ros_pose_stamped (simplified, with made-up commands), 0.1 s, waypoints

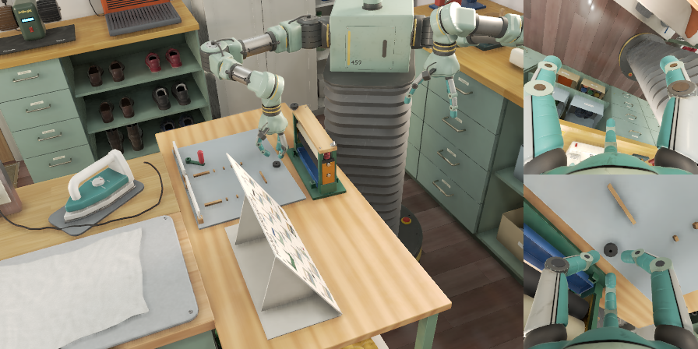R 440 -277 969, -1 0 -100, -64 -77 0, 37, tips 0 -27 146, 23 13 146, -23 13 146. L 400 210 1154, 0 0 -100, 0 -100 0, 142, tips 0 82 147, 71 -41 147, -71 -41 147. Base. Camera 1751 65 1875, -77 -23 -59, -23 97 -9
right_pose: {position: {x: 0.4399, y: -0.2773, z: 0.9691}, orientation: {x: 0.941, y: -0.339, z: -0.003, w: 0.000}}
right_gripper: {position: 0.0370}
right_thumb: {thumb_x: 0.0000, thumb_y: -0.0268, thumb_z: 0.1462}
right_index: {index_x: 0.0226, index_y: 0.0126, index_z: 0.1461}
right_middle: {middle_x: -0.0232, middle_y: 0.0134, middle_z: 0.1464}
left_pose: {position: {x: 0.4003, y: 0.2103, z: 1.1542}, orientation: {x: 1.000, y: 0.001, z: -0.002, w: 0.001}}
left_gripper: {position: 0.1421}
left_thumb: {thumb_x: 0.0000, thumb_y: 0.0820, thumb_z: 0.1466}
left_index: {index_x: 0.0711, index_y: -0.0410, index_z: 0.1465}
left_middle: {middle_x: -0.0711, middle_y: -0.0410, middle_z: 0.1465}
base: {forward: 0.0000, left: 0.0000, turn_left: 0.000}

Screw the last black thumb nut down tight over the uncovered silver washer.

right_pose: {position: {x: 0.4402, y: -0.2769, z: 0.9518}, orientation: {x: 0.939, y: -0.343, z: -0.002, w: 0.001}}
right_gripper: {position: 0.0362}
right_thumb: {thumb_x: 0.0000, thumb_y: -0.0251, thumb_z: 0.1462}
right_index: {index_x: 0.0223, index_y: 0.0126, index_z: 0.1462}
right_middle: {middle_x: -0.0226, middle_y: 0.0132, middle_z: 0.1463}
left_pose: {position: {x: 0.4003, y: 0.2107, z: 1.1541}, orientation: {x: 1.000, y: 0.001, z: -0.001, w: 0.001}}
base: {forward: 0.0001, left: -0.0002, turn_left: 0.000}
